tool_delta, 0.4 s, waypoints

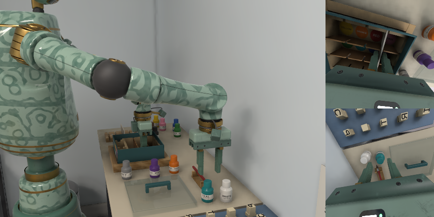R 129 392 837, -1 100 -1, -97 -1 -25, 42. L -83 445 1145, -1 100 0, 26 0 -97, 12. Base. Camera 1299, 0 24 97, 100 2 0

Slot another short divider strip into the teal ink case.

R500500500 L498481438500500508500 B500500500
